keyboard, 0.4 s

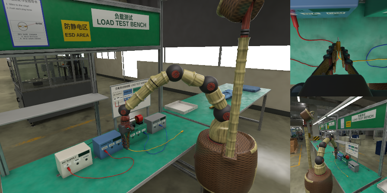R -153 695 1084, 0 100 0, 72 0 69, 11. Base. Camera 785, -1 29 96, 100 3 0

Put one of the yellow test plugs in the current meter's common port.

> a25 f15 w18 x11
